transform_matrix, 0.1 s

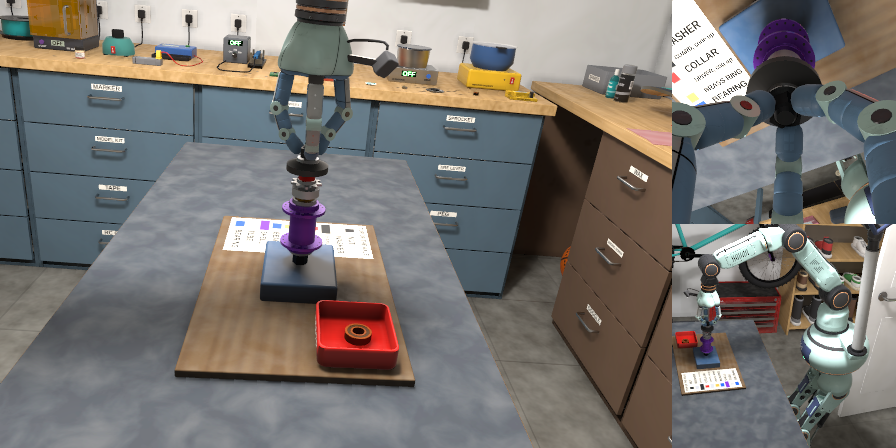R 561 95 1065, -1 0 -100, -81 -58 1, 14, tips 0 -15 146, 15 5 146, -10 10 145. Base. Camera 606 -622 1271, 0 92 -40, 99 4 9
matrix: 0.582 -0.813 -0.013 0.561 -0.813 -0.582 -0.004 0.095 -0.004 0.013 -1.000 1.065; gripper: 0.014; thumb: 0.000 -0.015 0.146; index: 0.015 0.005 0.146; middle: -0.010 0.010 0.145
base: 0.000 0.000 0.000

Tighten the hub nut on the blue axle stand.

matrix: 0.392 -0.920 -0.006 0.562 -0.920 -0.392 -0.006 0.094 0.004 0.008 -1.000 1.066; gripper: 0.000; thumb: 0.000 0.001 0.137; index: -0.009 -0.003 0.132; middle: 0.006 -0.007 0.132
